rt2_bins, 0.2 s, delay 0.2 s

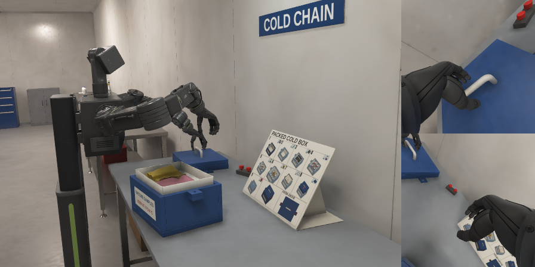R 457 -213 272, 0 0 -100, 93 36 0, 40, tips 12 13 104, 17 65 105, 4 66 105, -10 66 102, -23 68 91. L 567 279 94, 0 0 -100, -100 -1 0, 50, tips 12 -8 105, 18 -70 106, 4 -71 106, -11 -71 102, -23 -73 92. Base. Camera -21 -1698 563, 29 94 -18, 95 -30 -4

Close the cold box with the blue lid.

0 128 128 128 128 128 128 130 128 128 128 128 128 128 128 128 128 128 128 128 128 128 128 128 128 128 128 128 128 106 128 125 128 128 130 128 128 130 128 128 131 128 128 129 128 128 128 128
